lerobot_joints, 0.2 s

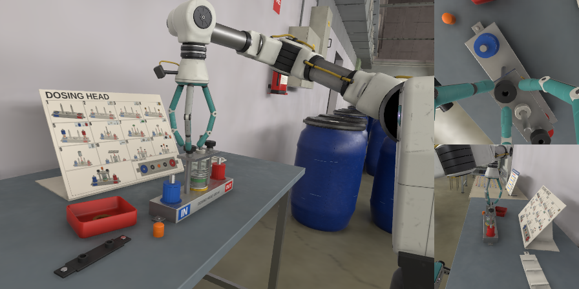R joints 118 23 -94 87 -73 97 -54, 524 -3 167, 0 -5 -100, 48 -87 5, 38, tips 0 -26 199, 22 13 200, -22 13 199. Torso joints 258. Base. Camera 113 584 308, 48 -85 -19, -86 -51 9
{"j1.pos": 117.6, "j2.pos": 22.6, "j3.pos": -94.4, "j4.pos": 87.5, "j5.pos": -72.8, "j6.pos": 97.3, "j7.pos": -54.1, "grip.pos": 22, "thumb_x.pos": 0.0, "thumb_y.pos": -25.6, "thumb_z.pos": 199.1, "index_x.pos": 22.2, "index_y.pos": 12.7, "index_z.pos": 199.6, "middle_x.pos": -21.9, "middle_y.pos": 12.6, "middle_z.pos": 199.3, "t1.pos": 258.3, "forward.pos": 0.0, "left.pos": 0.0, "turn_left.pos": 0.0}

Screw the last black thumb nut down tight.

{"j1.pos": 115.6, "j2.pos": 22.6, "j3.pos": -91.2, "j4.pos": 87.5, "j5.pos": -74.9, "j6.pos": 99.5, "j7.pos": -91.4, "grip.pos": 22, "thumb_x.pos": 0.0, "thumb_y.pos": -25.2, "thumb_z.pos": 199.1, "index_x.pos": 21.8, "index_y.pos": 12.8, "index_z.pos": 199.6, "middle_x.pos": -22.0, "middle_y.pos": 12.7, "middle_z.pos": 199.2, "t1.pos": 257.1, "forward.pos": 0.0, "left.pos": -0.2, "turn_left.pos": 0.0}
